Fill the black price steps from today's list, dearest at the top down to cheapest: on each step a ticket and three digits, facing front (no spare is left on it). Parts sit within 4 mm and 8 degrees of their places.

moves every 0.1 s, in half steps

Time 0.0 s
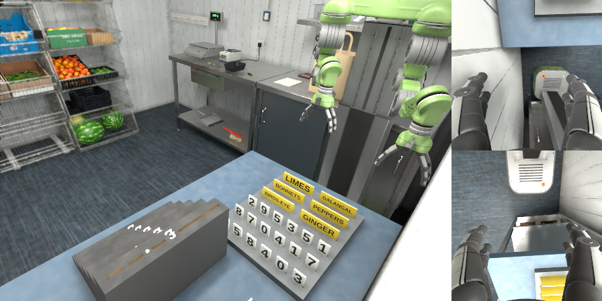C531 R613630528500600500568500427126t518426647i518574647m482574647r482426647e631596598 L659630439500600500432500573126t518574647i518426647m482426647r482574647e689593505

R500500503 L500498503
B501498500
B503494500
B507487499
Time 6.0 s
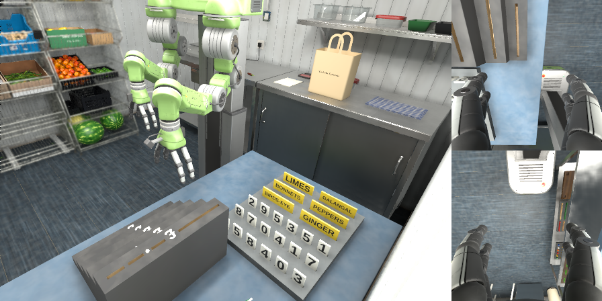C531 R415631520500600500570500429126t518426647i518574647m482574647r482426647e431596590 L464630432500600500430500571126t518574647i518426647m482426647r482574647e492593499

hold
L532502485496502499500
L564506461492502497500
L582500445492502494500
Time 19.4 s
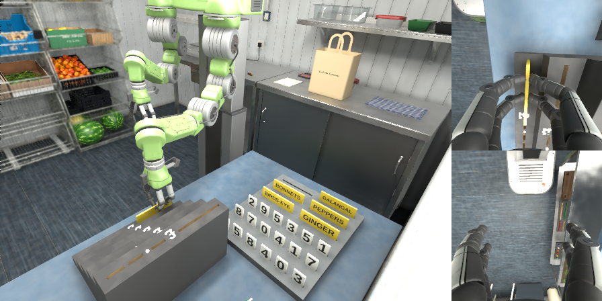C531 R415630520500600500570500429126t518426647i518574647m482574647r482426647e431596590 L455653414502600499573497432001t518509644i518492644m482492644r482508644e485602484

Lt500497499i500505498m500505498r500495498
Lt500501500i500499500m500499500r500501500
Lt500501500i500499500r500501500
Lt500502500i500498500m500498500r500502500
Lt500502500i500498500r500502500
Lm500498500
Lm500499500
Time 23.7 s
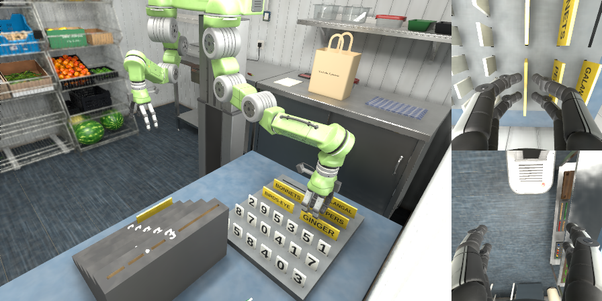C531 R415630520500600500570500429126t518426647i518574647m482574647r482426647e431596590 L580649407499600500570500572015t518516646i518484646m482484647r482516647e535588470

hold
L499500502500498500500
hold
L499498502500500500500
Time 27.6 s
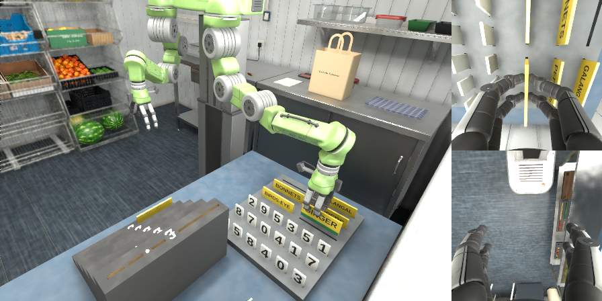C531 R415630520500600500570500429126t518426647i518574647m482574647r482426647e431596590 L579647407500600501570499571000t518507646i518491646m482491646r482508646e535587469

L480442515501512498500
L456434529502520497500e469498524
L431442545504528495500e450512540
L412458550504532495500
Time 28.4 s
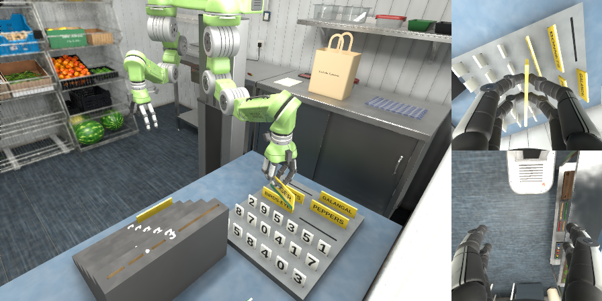C531 R415630520500600500570500429126t518426647i518574647m482574647r482426647e431596590 L548631422510600502593490536000t518507646i518491646m482491646r482508646e514591487

L392494529504538495500
L390494525504540495500e456512542
L389494521502540494500e461516536
L386492514502540494500e466512529
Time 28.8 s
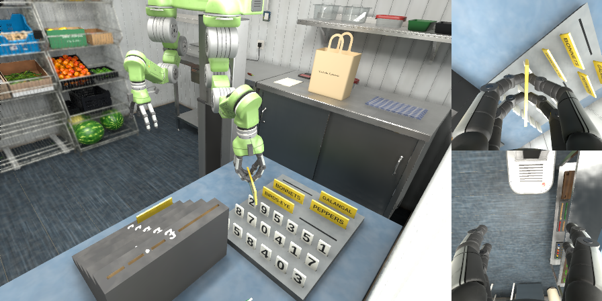C531 R415631520500600500570500429126t518426647i518574647m482574647r482426647e431596590 L525630426515599500599485508000t518507646i518491646m482491646r482508646e504594497

L389492508501540493500
L388490503501542493500
L387490497499542494500
L389490491498540496500
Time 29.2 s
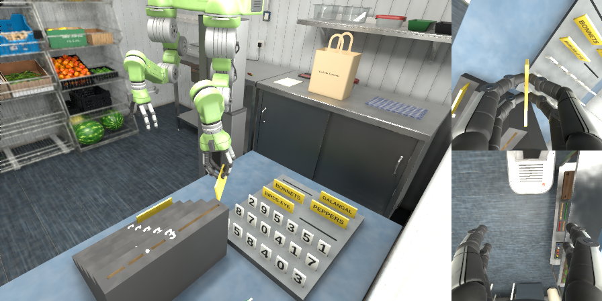C531 R415630520500600500570500429126t518426647i518574647m482574647r482426647e431596590 L501628425520598494595479479000t518507646i518491646m482491646r482508646e498595500

L392490485498538496500
L392490478497538495500
L394492472497536495500
L398498465497536495500t500485492i500524486
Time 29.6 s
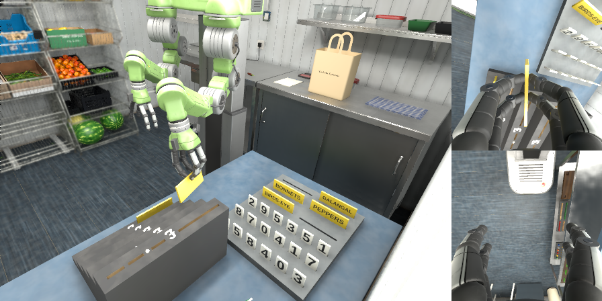C531 R415630520500600500570500429126t518426647i518574647m482574647r482426647e431596590 L479627419522597487585474455000t518507646i518491646m482491646r482508646e492594496

L404506457495534496500e461498462
L419520451494530498500
L439532451496528499500
L466540463496522499500
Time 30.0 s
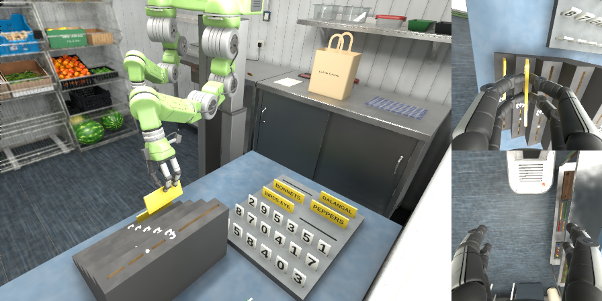C531 R415630520500600500570500429126t518426647i518574647m482574647r482426647e431596590 L463632409521596480573471438000t518507646i518491646m482491646r482508646e484596487

L486540476496514499500
L502534488497508500500
L507524495
L506512499
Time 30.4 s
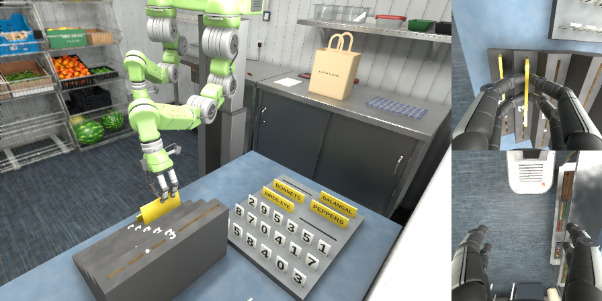C531 R415630520500600500570500429126t518426647i518574647m482574647r482426647e431596590 L462639406521595478569470435000t518507646i518491646m482491646r482508646e483600486

hold
hold
L502506501498502499500
L504512501
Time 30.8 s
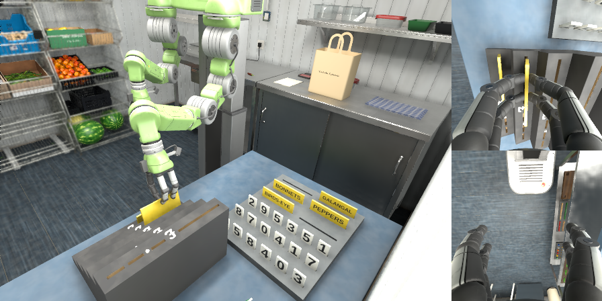C531 R415630520500600500570500429126t518426647i518574647m482574647r482426647e431596590 L463640406521595477569469434000t518507646i518491646m482491646r482508646e484600486

L505512504502502497500
L503504505505500497500
L499502507506500499500
L499502504505500504500
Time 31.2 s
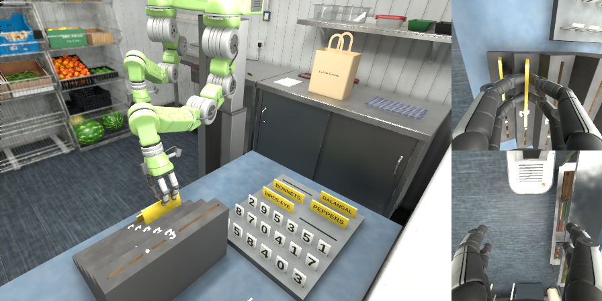C531 R415630520500600500570500429126t518426647i518574647m482574647r482426647e431596590 L463641406522596480568471433000t518508646i518492645m482492646r482508646e483600485

L503500500508500509500
L507498495514500514500
L509498492516500518500
L511502493516500518500
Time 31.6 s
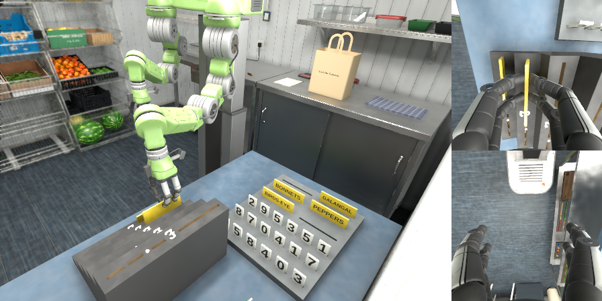C531 R415630520500600500570500429126t518426647i518574647m482574647r482426647e431596590 L464642405512599490571484431000t518507646i518492645m482492646r482508646e485598482

L512508492518500519500
L510512490518500519500
L508508493511500512500
hold
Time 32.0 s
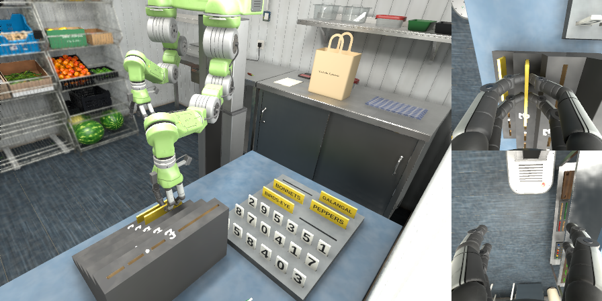C531 R415630520500600500570500429126t518426647i518574647m482574647r482426647e431596590 L465644403501600500571499430000t518507646i518492645m482491646r482507646e487595476

hold
L500498503500500500500
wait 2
Lt500489495i500519490m500518491r500482491
Lt500496498i500507497m500507497r500494497
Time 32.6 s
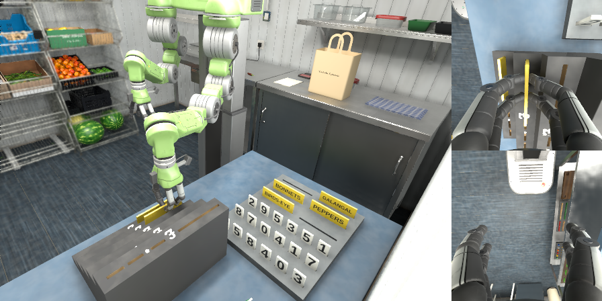C531 R415630520500600500570500429126t518426647i518574647m482574647r482426647e431596590 L465644403501600500571499430000t518508646i518491646m482491646r482507646e487595476

L500500503t500501500i500499500m500499500r500501500
Lt500501500i500499500m500499500r500501500
Lt500502500i500498500m500499500r500502500
Lt500502500m500499500r500502500
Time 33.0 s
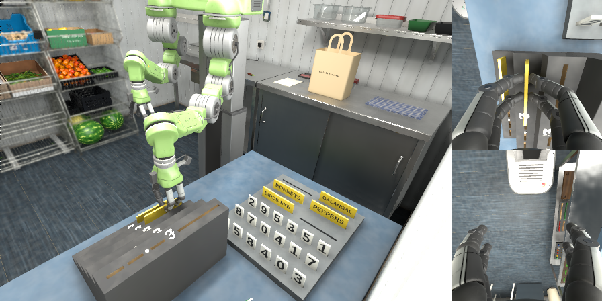C531 R415630520500600500570500429126t518426647i518574647m482574647r482426647e431596590 L465644404501600500571499430005t518510646i518489646m482489646r482509646e487595476

hold
Lr500502500
L500498503t500501499i500499499m500499499r500503500
L500494503t500501500i500499500r500504501
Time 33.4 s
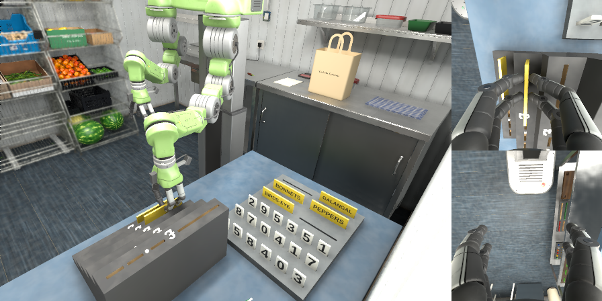C531 R415630520500600500570500429126t518426647i518574647m482574647r482426647e431596590 L465644404501600500571499430007t518511646i518488646m482488646r482510645e487595476

L502486504t500502500i500498500m500498500r500505501
L511470506500496500500t500503501i500497501m500497501r500505501
L526456513500492500500r500503500
L552456521500480500500t500503501m500498501
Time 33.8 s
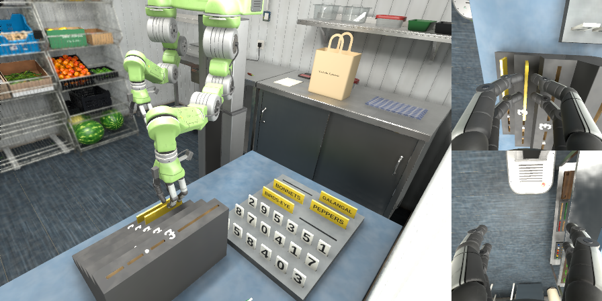C531 R415630520500600500570500429126t518426647i518574647m482574647r482426647e431596590 L468638404501600500573499432012t518514646i518486646m482486646r482515647e488592477

L576464530500470500500t500502500i500498500
L592474535500462500500m500499500
L600482538502458501500i500499500m500499500
L601490540502454501500
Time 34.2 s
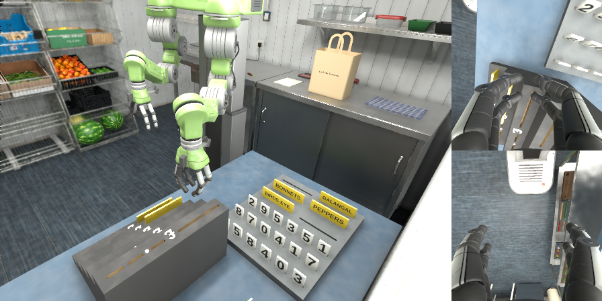C531 R415630520500600500570500429126t518426647i518574647m482574647r482426647e431596590 L486633411501600500588499453016t518516646i518484646m482485647r482515646e495590485

Re500498500 L600494541501454498500e531508538
L602498542501452498500
L600502544501450498500
L600504544500450500500
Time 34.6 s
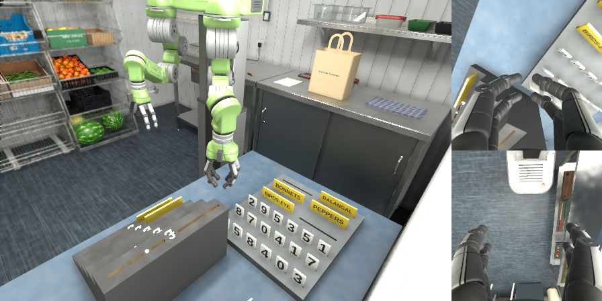C531 R415630520500600500570500429126t518426647i518574647m482574647r482426647e431596590 L507632420500600500599500487016t518516646i518484646m482484647r482515646e502591494

L599508546500450500500
L599512546501450498500
L598516544501450498500
L596520546501450498500
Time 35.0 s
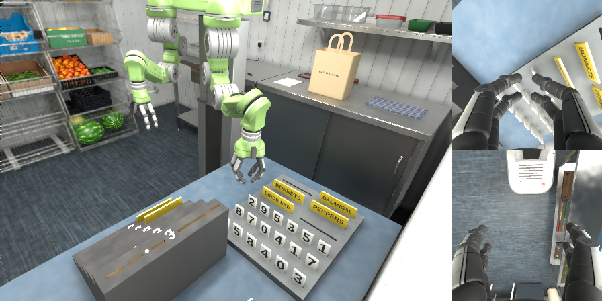C531 R415630520500600500570500429126t518426647i518574647m482574647r482426647e431596590 L528635429500600500597500523016t518516646i518484646m482484647r482515646e505592500

L595522547501452498500
L594526546500454500500
L591528547498456499500
L585530544500460497500
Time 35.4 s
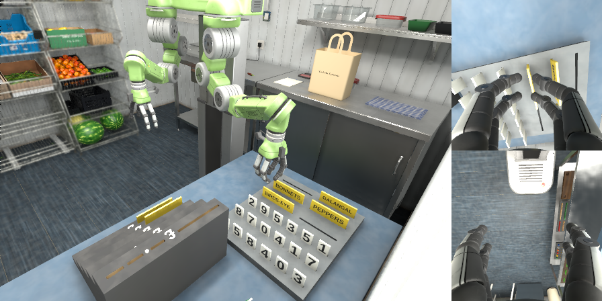C531 R415630520500600500570500429126t518426647i518574647m482574647r482426647e431596590 L548640439499600500583501555016t518516646i518484646m482484647r482515646e509594503

L574532539501466498500
L558530530501476498500
L540524524500484497500
L523518516500490497500
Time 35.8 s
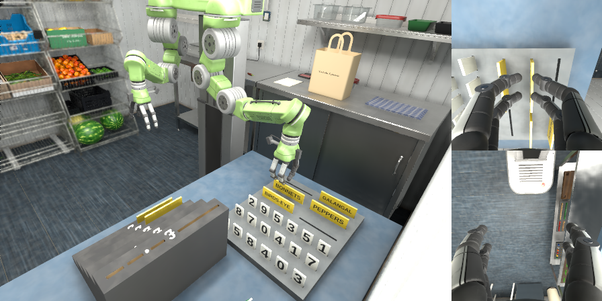C531 R415630520500600500570500429126t518426647i518574647m482574647r482426647e431596590 L561647446499600500571500570016t518516646i518484646m482484647r482515646e512597503

L513514510
L506508505
hold
hold
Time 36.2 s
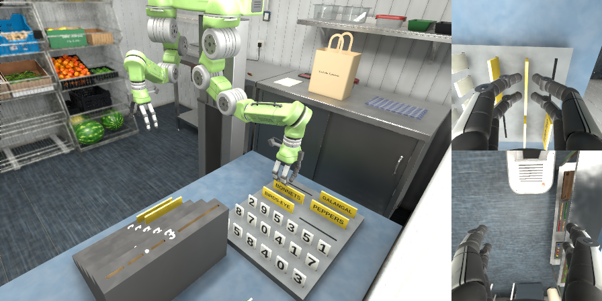C531 R415630520500600500570500429126t518426647i518574647m482574647r482426647e431596590 L563649447500600500570500572016t518516646i518484646m482484647r482515646e512598504

hold
L499514502
L500528500t500498500i500502500m500501500r500499500
L500530500t500496499i500505498m500506498r500495498
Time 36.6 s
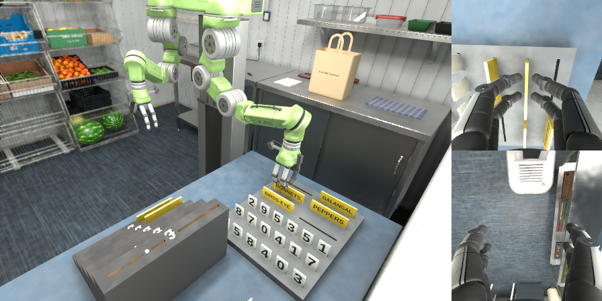C531 R415630520500600500570500429126t518426647i518574647m482574647r482426647e431596590 L563653447500600501570500572014t518515646i518485646m482485647r482515646e512599504

L500524500t500499500i500501500m500501500r500499500
L499514502t500496499i500507498m500508498r500493498
Lt500501501i500499501m500498501r500501501
hold
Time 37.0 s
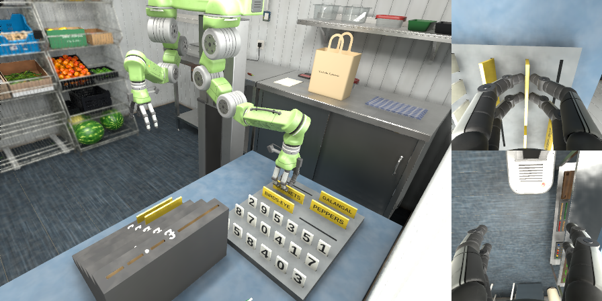C531 R415630520500600500570500429126t518426647i518574647m482574647r482426647e431596590 L563656447500600500570500572008t518513646i518489645m482489646r482511645e512601504

Lt500499501i500499502m500500501r500501502
Lt500495500i500503501m500504500r500497501
Lm500505500
Lt500495500i500506500m500505500r500494500
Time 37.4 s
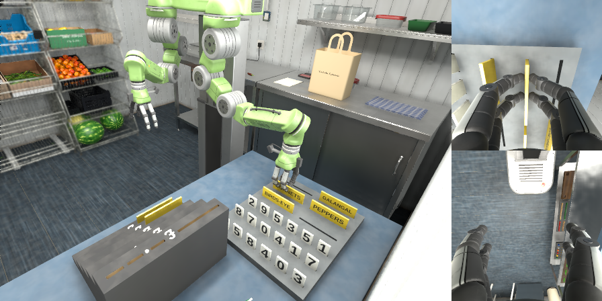C531 R415630520500600500570500429126t518426647i518574647m482574647r482426647e431596590 L563656447500600500570500572004t518510647i518489647m482490647r482510647e512601504

Lt500499500i500506500m500499500r500494500
Lt500497499i500505498m500505498r500495498
Lt500490495i500515493m500515493r500486493
Lt500483491i500523486m500524487r500478487
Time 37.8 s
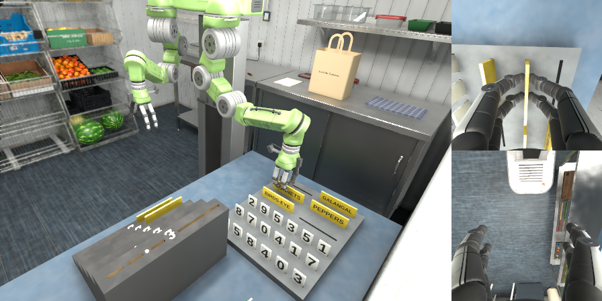C531 R415630520500600500570500429126t518426647i518574647m482574647r482426647e431596590 L563656447500600500570500572001t518508646i518492647m482491646r482508647e512601504

Lt500482490i500526485m500526486r500475485
hold
Li500524486r500476486
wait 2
L499492502
L499484502
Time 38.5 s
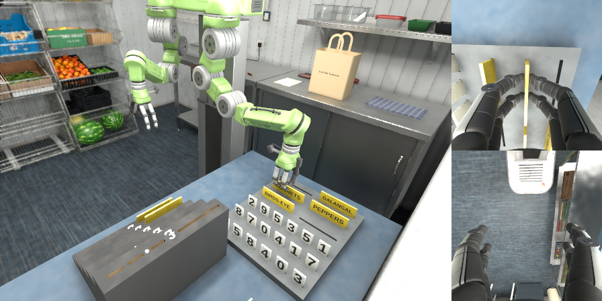C531 R415630520500600500570500429126t518426647i518574647m482574647r482426647e431596590 L563655447500600500570500572000t518508646i518492646m482492646r482508646e512600504

L499482502
L499482502
L499482502
L502480501
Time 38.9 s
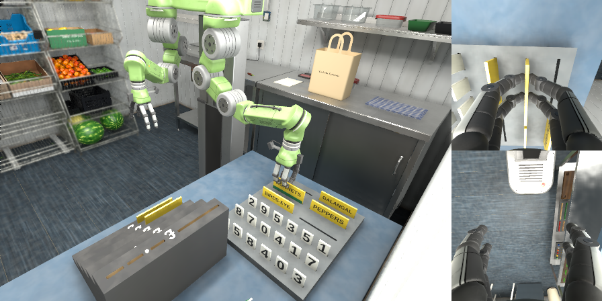C531 R415630520500600500570500429126t518426647i518574647m482574647r482426647e431596590 L563652447500600500570500572000t518508646i518492646m482492646r482508646e512599504

L500478503
L499476502
L499484502e501500498
Le501504498
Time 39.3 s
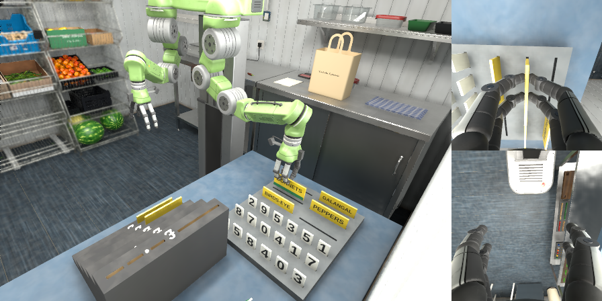C531 R415630520500600500570500429126t518426647i518574647m482574647r482426647e431596590 L563648447500600500570500572000t518508646i518492646m482492646r482508646e512598503

hold
hold
L493476479500506500500
L486454456501512498500e515488468
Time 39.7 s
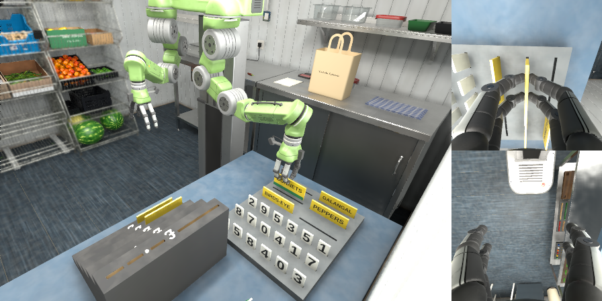C531 R415630520500600500570500429126t518426647i518574647m482574647r482426647e431596590 L562646445500600501571500570000t518508646i518492646m482492646r482508646e513597502

L480440435502520497500e516480454
L471442424504528495500e514472447
L462438419502532494500e506466444
L454442420502534494500
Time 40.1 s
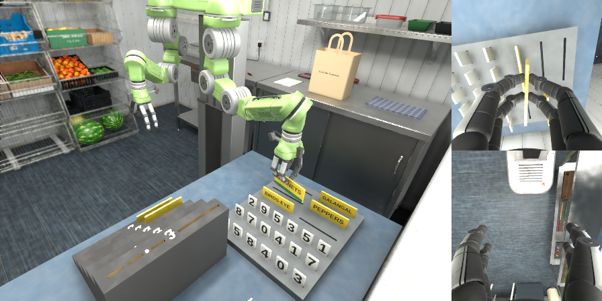C531 R415630520500600500570500429126t518426647i518574647m482574647r482426647e431596590 L557634429504600503583495556000t518508646i518492646m482492646r482508646e516591491

L449442423502536494500
L442442428502536494500
L434444432501538493500
L429448436501538493500
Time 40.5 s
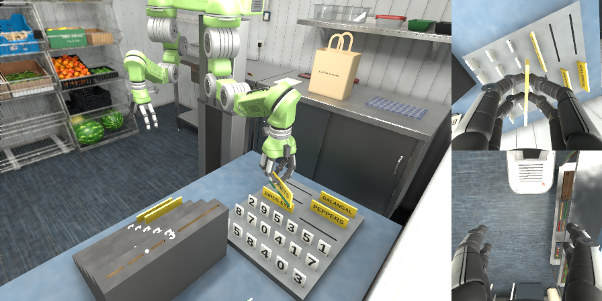C531 R415630520500600500570500429126t518426647i518574647m482574647r482426647e431596590 L545622413510599503594490532000t518508646i518492646m482492646r482508646e514584480

L424450442501540493500
L417452450498540493500
L410456456498540493500
L406460464498540493500
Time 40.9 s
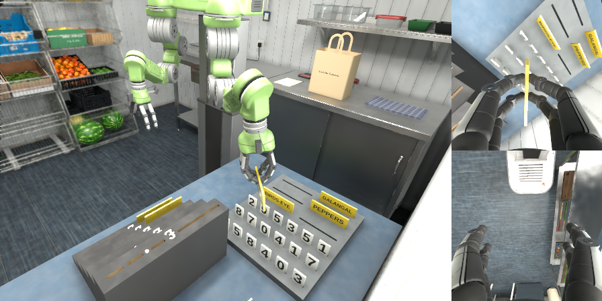C531 R415630520500600500570500429126t518426647i518574647m482574647r482426647e431596590 L528613401516599500599484503000t518508646i518492646m482492646r482508646e507578473

L403466471498540493500
L399472479498538493500
L396478486498538493500
L393488494497538495500
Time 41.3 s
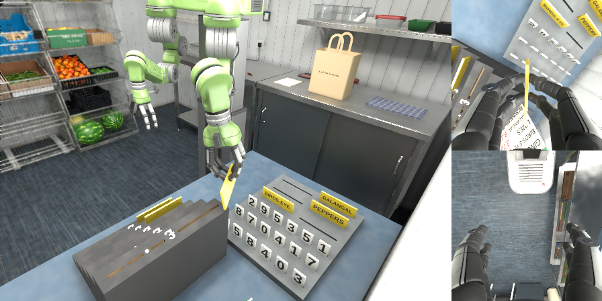C531 R415630520500600500570500429126t518426647i518574647m482574647r482426647e431596590 L506607395520598494594479475000t518508646i518492646m482492646r482508646e497576470

L392498501495538493500
L393510509495538493500e456518516
L399526514497536495500e463522524
L408542516495534496500e470530528
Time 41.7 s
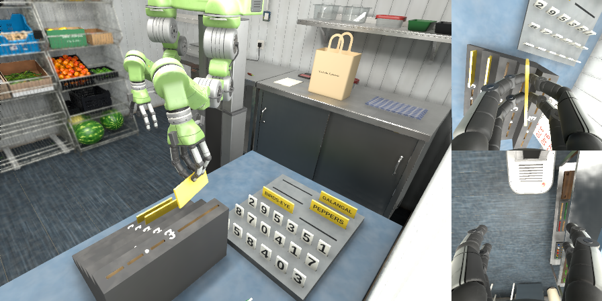C531 R415630520500600500570500429126t518426647i518574647m482574647r482426647e431596590 L484609395522596485583473451000t518508646i518492646m482492646r482508646e488579473

L428562514495530496500
L451570510497526498500
L476566504497520498500
L493552499496514499500
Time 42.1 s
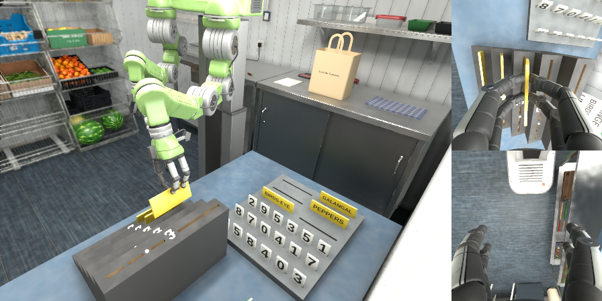C531 R415630520500600500570500429126t518426647i518574647m482574647r482426647e431596590 L472623397522595478571469437000t518508646i518492646m482492646r482508646e485589478

L501536498497508500500
L504526498
L503512500500502500500
hold
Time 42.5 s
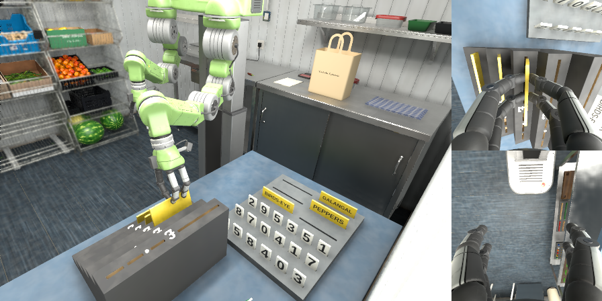C531 R415630520500600500570500429126t518426647i518574647m482574647r482426647e431596590 L473629396521595477569469434000t518508646i518492646m482492646r482508646e485593479

hold
hold
hold
L503504502
L503510502500500503500
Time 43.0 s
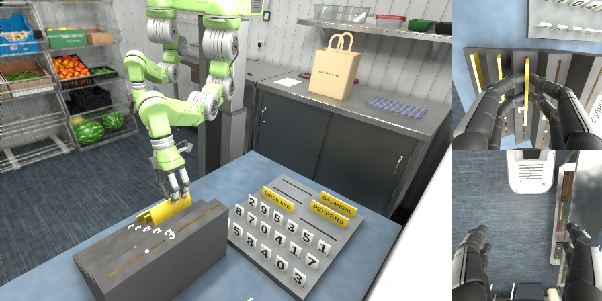C531 R415630520500600500570500429126t518426647i518574647m482574647r482426647e431596590 L473630396521595477568469434000t518508646i518492646m482492646r482508646e485594479

L505508504503500500500
L503504505504500498500
L501502506506500499500
L499500504505500504500
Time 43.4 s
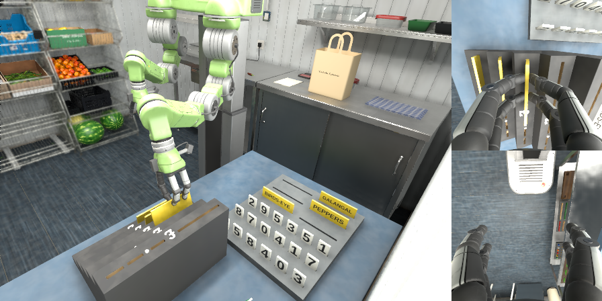C531 R415630520500600500570500429126t518426647i518574647m482574647r482426647e431596590 L473631396521596480568471433000t518508646i518492646m482492646r482508646e485593479

L502498501508500509500
L505498497514500514500
L508498493516500515500
L511502493516500518500
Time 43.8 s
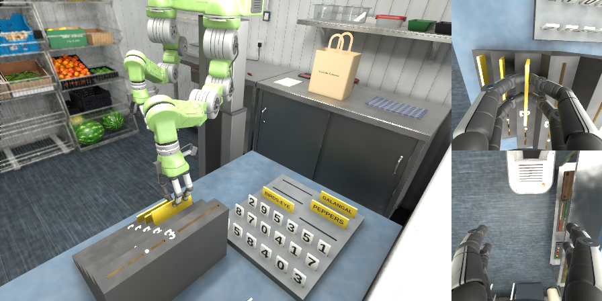C531 R415630520500600500570500429126t518426647i518574647m482574647r482426647e431596590 L474632395511599489571484431000t518508646i518492646m482492646r482508646e487590475

L512508492518500519500
L513512490518500519500
L508510493511500512500
hold
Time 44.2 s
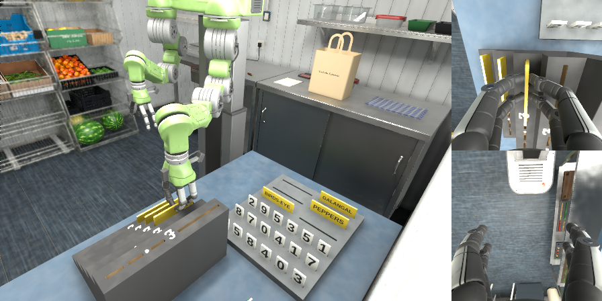C531 R415630520500600500570500429126t518426647i518574647m482574647r482426647e431596590 L475634394500600500571499430000t518508646i518492646m482491646r482507646e490586468

Li500525486
hold
Lt500488494i500520490m500519491r500482491
Lt500496498i500507497m500507497r500494497
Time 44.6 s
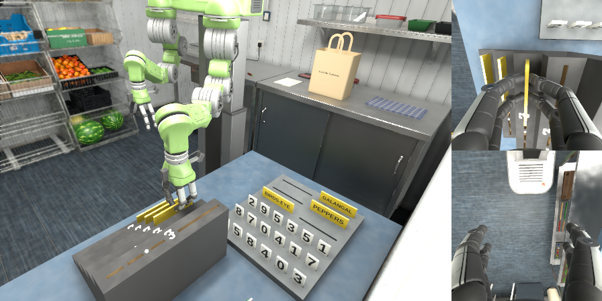C531 R415630520500600500570500429126t518426647i518574647m482574647r482426647e431596590 L475634394501600499571499430000t518508646i518492646m482491646r482508646e490586468

L500498503t500501500i500499500m500499500r500501500
Lt500501500m500499500r500501500
Lt500501500i500498500m500498500r500501500
Lt500502500i500498500m500498500r500502500
hold
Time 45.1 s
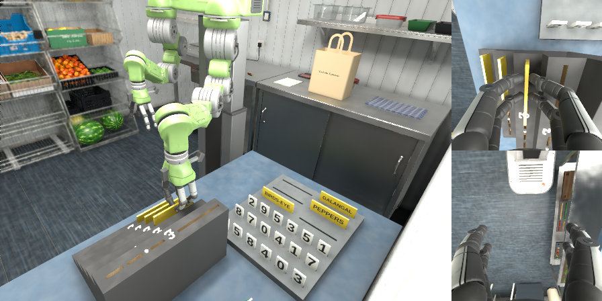C531 R415630520500600500570500429126t518426647i518574647m482574647r482426647e431596590 L475634394501600499571499430005t518510646i518489647m482488647r482509646e490586469

hold
Lt500501500i500499500m500499500r500503500
L500494503i500499500r500504500
L501486506t500501500i500498500r500505500
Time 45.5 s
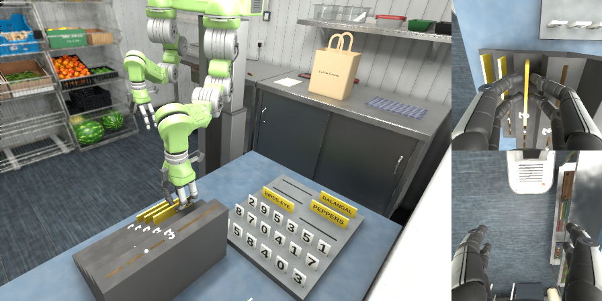C531 R415630520500600500570500429126t518426647i518574647m482574647r482426647e431596590 L475633394501600499571499430008t518512646i518488647m482487647r482511646e490586469

L507466508500496500500t500503500i500497500m500497500r500506501
L517452511500492500500t500503500
L548460523500484500500t500503500i500498500r500502500
L578482537502476501500
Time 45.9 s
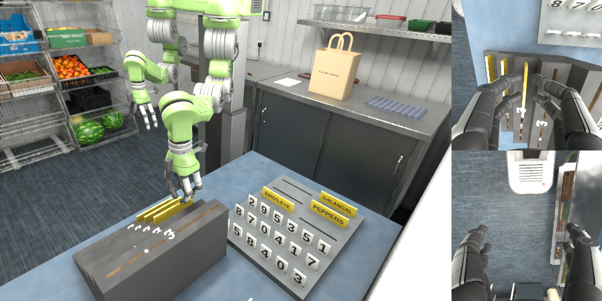C531 R415630520500600500570500429126t518426647i518574647m482574647r482426647e431596590 L480626396501600499576499435014t518515646i518485647m482485647r482516647e492582471

L597504542502470501500
L601518540500466500500
L600524538501464498500
L600526538501462498500
